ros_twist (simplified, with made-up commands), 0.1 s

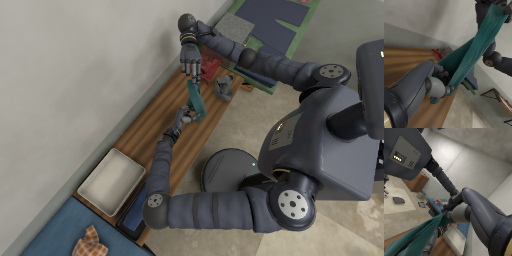R 480 -35 332, -39 51 -77, -46 61 64, 0, tips 13 41 125, 25 45 124, 6 51 127, -10 43 56, -22 42 51. L 443 -23 136, -60 -78 -17, -79 61 0, 8, tips 15 -35 125, 23 -58 125, 6 -59 125, -10 -41 65, -22 -40 59. Base. Camera 308 346 876, 14 -35 -92, -85 -51 7

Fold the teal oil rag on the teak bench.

right_twist: {linear: {x: 0.000, y: 0.000, z: 0.000}, angular: {x: 0.00, y: 0.00, z: 0.00}}
right_gripper: {position: 0.000}
right_thumb: {thumb_x: 0.000, thumb_y: 0.000, thumb_z: 0.000}
right_index: {index_x: 0.000, index_y: 0.000, index_z: 0.000}
right_middle: {middle_x: 0.000, middle_y: 0.000, middle_z: 0.000}
right_ring: {ring_x: 0.000, ring_y: 0.000, ring_z: 0.000}
right_little: {little_x: 0.000, little_y: 0.000, little_z: 0.000}
left_twist: {linear: {x: 0.000, y: 0.000, z: 0.000}, angular: {x: 0.00, y: 0.00, z: 0.00}}
left_gripper: {position: 0.008}
left_thumb: {thumb_x: 0.000, thumb_y: 0.000, thumb_z: 0.000}
left_index: {index_x: 0.000, index_y: 0.000, index_z: 0.000}
left_middle: {middle_x: 0.000, middle_y: 0.000, middle_z: 0.000}
left_ring: {ring_x: 0.000, ring_y: 0.000, ring_z: 0.000}
left_little: {little_x: 0.000, little_y: 0.000, little_z: 0.000}
cmd_vel: {linear: {x: 0.000, y: 0.000}, angular: {z: 0.00}}
